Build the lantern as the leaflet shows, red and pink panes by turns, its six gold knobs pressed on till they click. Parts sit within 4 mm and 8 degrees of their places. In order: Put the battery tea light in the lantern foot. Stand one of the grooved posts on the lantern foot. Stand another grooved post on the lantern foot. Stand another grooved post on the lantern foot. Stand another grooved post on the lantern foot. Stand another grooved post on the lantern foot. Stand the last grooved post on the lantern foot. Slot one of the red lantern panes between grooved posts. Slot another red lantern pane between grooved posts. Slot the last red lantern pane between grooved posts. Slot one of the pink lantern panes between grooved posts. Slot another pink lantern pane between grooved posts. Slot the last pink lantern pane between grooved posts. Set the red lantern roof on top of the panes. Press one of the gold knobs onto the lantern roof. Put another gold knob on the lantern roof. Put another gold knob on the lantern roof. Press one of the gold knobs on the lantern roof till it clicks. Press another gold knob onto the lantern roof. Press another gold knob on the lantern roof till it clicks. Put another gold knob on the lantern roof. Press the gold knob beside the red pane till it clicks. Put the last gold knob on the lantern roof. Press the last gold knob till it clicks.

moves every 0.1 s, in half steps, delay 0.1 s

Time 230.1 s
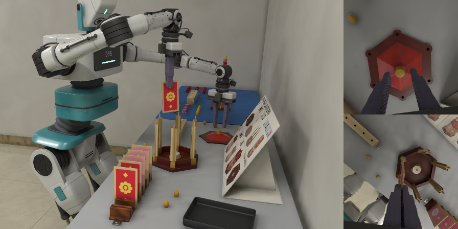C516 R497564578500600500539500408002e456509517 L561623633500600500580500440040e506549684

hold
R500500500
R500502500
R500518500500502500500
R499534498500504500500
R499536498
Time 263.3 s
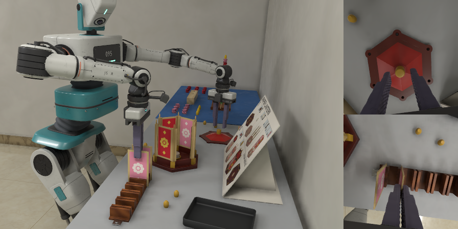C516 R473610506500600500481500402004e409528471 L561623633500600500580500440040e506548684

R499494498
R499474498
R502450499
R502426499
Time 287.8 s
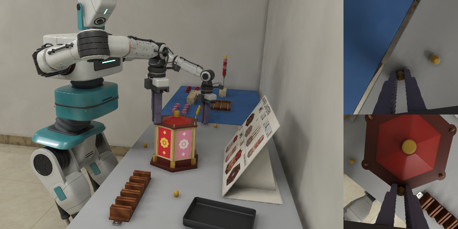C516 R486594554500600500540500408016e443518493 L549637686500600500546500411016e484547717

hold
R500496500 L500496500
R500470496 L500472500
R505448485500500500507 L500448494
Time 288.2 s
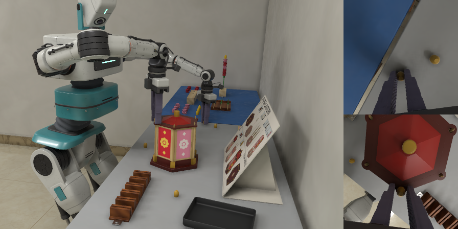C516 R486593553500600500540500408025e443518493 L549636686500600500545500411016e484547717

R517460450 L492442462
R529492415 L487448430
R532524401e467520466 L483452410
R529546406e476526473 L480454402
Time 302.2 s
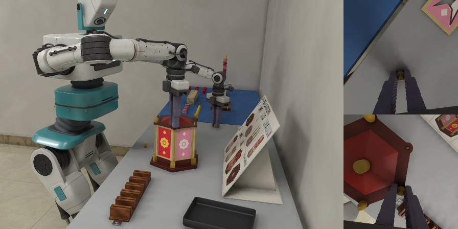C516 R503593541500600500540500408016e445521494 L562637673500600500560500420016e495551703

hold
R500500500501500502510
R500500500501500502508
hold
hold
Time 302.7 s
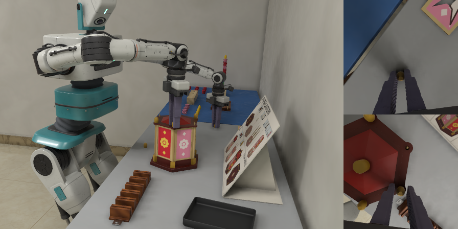C516 R503593541499600500540501408026e445522494 L562637673500600500560500420016e495551703

R501494502
R501482502
R500472500e497482503
R500472500e494480502
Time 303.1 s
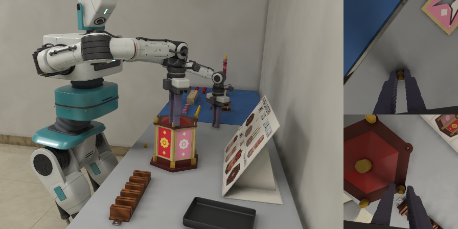C516 R503591541499600500540500408024e445521494 L562637673500600500560500420016e495551703

R500480500
hold
R500498500
R500500500500500500476
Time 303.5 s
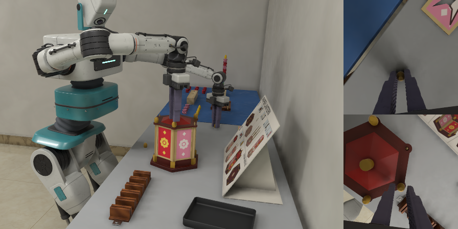C516 R503587541499600500540500408024e444518494 L562637673500600500560500420016e495552703

hold
hold
hold
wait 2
R500502500
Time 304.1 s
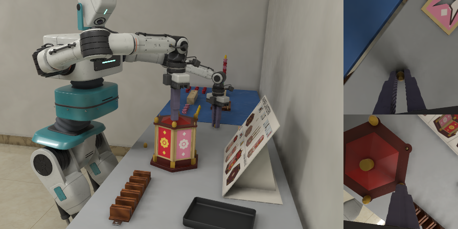C516 R503587541499600500540500408000e444518494 L562637673500600500560500420016e495552703

R500512500
R500524500
R500528500
R499532498
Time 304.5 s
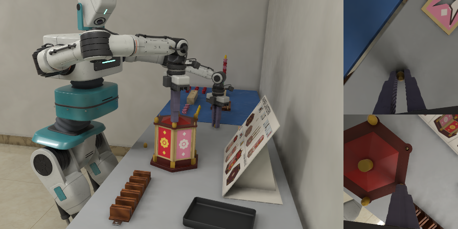C516 R504589541500600500540500408000e445519494 L562637673500600500560500420016e495552703

R497534499
hold
L502502499
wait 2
R497506493 L502474499
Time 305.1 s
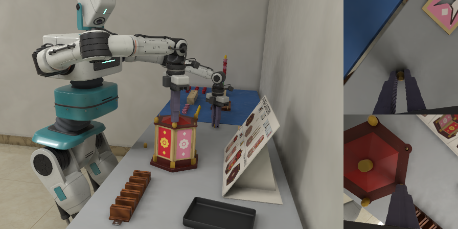C516 R504589541501600500540500408000e445519494 L562637674500600500560500420016e495552703

R495480483 L500448494
R490476448500500500500 L483438468
R482484412e453494456 L464442441
R479496394e444500451 L454446423
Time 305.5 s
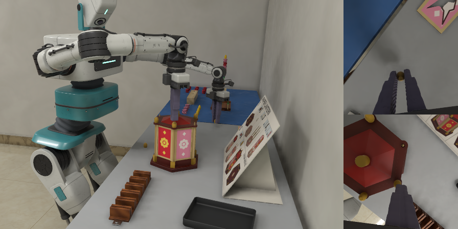C516 R503586536500600500540500408000e442519491 L561628671500600499560499420016e494549705

R481500393e444504456 L451450416
R481500393 L451450416
R479500394 L450450417e515480483
R479500394 L449450415
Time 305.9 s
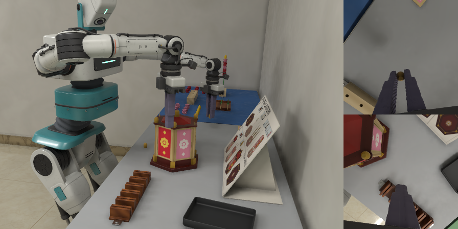C516 R498586513500600500540500408000e429520482 L550617653501600500560500420016e495546705

R481500393 L451450414
R481500393 L451452414
R481502398e468504485 L451450416
R484500412 L450452417
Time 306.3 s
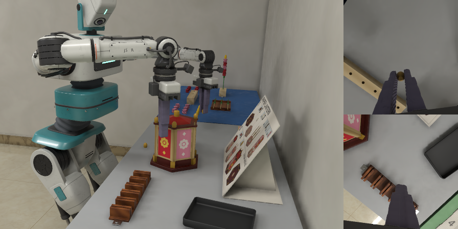C516 R494586489500600501540501408000e420523476 L539606635500600500560500420016e499542699

R489498434 L449452415
R494502464 L450458412
R497502488 L449462410e525480434
L447468411e523478428
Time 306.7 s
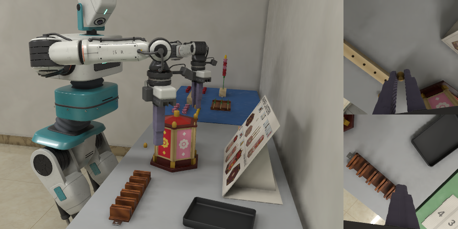C516 R491586475500600501540501408000e416524474 L528595616500600500560500420016e505539687

L447474409
L446482407
L446484407
L454492422
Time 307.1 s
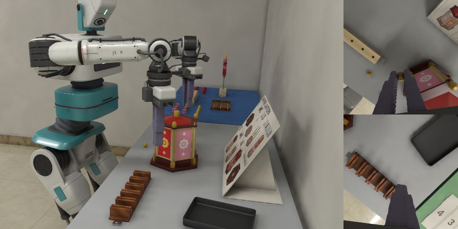C516 R491586474500600500540500408000e416524474 L516589596500600500560500420016e510535670

L465496439
L480500467
L494500490
hold
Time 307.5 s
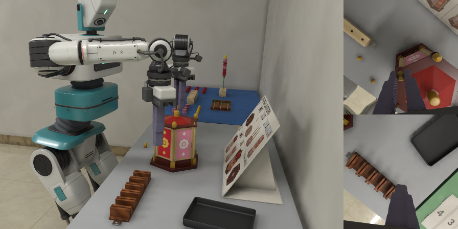C516 R491586474500600500540500408000e416524474 L508588583500600500560500420016e511534657

hold
hold
hold
L500512500
L500524500
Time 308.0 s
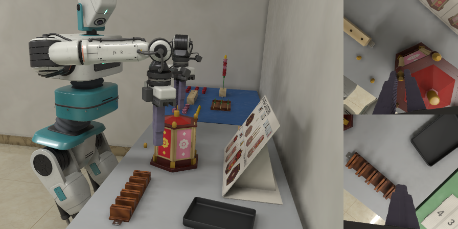C516 R491586475500600500540500408000e416524474 L508588583500600500560500420016e511534657

L500526500
L500524500e500502500
L500522500e500500500
L501520502e501510502
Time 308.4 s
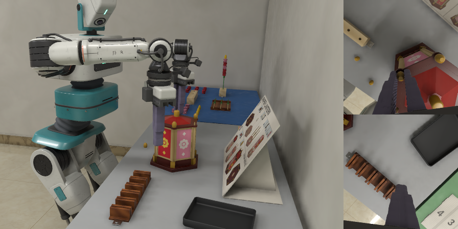C516 R491586475500600500540500408000e416524474 L508593583500600500560500420016e511536657

Le501514502
R502502499
L501504502
L500494500
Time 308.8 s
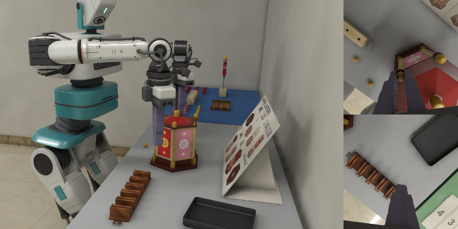C516 R491586475500600500540500408000e416523474 L508594583500600499560499420016e511537657

L500490500
hold
hold
hold
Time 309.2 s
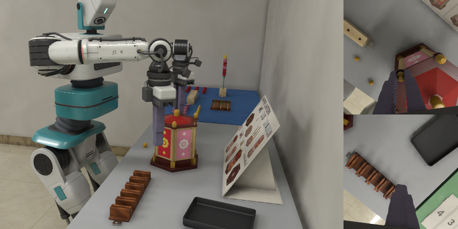C516 R491586474500600500540500408000e416523474 L508593583500600500560500420016e511536657

L500506500
L500510500500500500510
L500508500500500500509
hold
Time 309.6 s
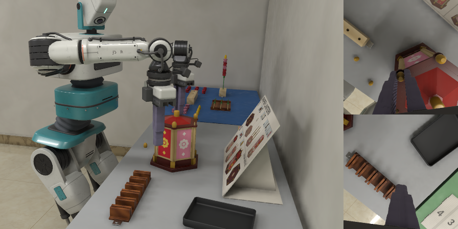C516 R491586475500600500540500408000e416523474 L508594583500600500560500420016e511537657

hold
hold
hold
L500494500
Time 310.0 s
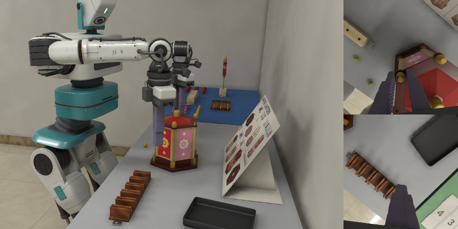C516 R491586475500600500540500408000e416523474 L508594583500600500560500420025e511537657

L498472501
L489450504500500500508
L455460518
L422486531e498490518
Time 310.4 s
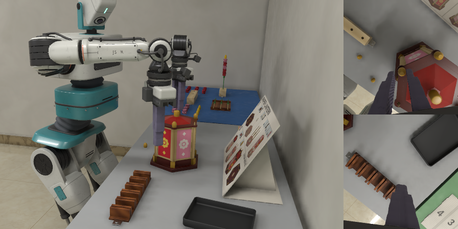C516 R491586474500600500540500408000e416523474 L506587584500600500560500420025e511534657

L412520533e499502520
L418548531
L435572526
L450588520
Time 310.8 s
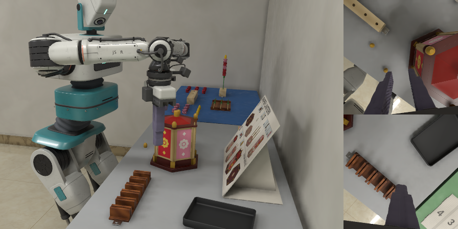C516 R491586474500600500540500408000e416524474 L488593590501600500560499420033e511535661

L457594515
L458596514
L459596516
L461592516
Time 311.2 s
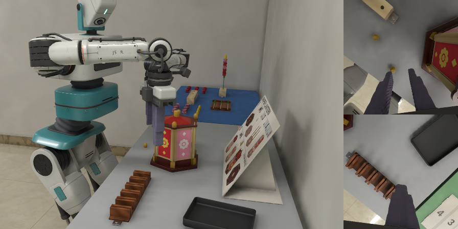C516 R491586475500600500540500408000e416524474 L479614594500600500560500420033e510546662

L470578512
L481558507500500500500
L493532503
hold
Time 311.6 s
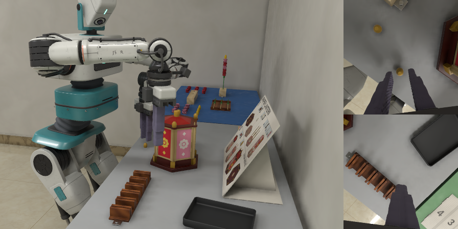C516 R491586475500600500540500408000e416524474 L473629597500600500560500420033e509556663

L500500500
Le501492497
hold
hold
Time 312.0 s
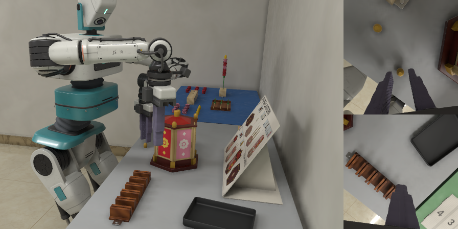C516 R491586475500600500540500408000e416524474 L473630596500600500560500420033e509557662

L497518499
L496534500
L498536501
L500528500
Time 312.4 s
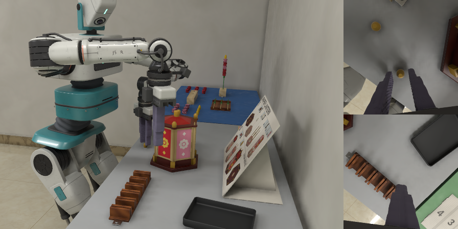C516 R491586475500600500540500408000e416524474 L473634596500600500560500420033e508558662

L500516500
hold
hold
L500500500500500500468
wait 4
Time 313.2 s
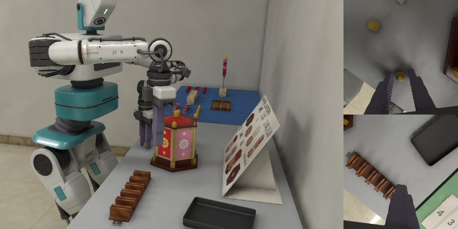C516 R491586475500600500540500408000e416524474 L473637596500600500560500420033e508560662

hold
hold
hold
L500496500
L500476500
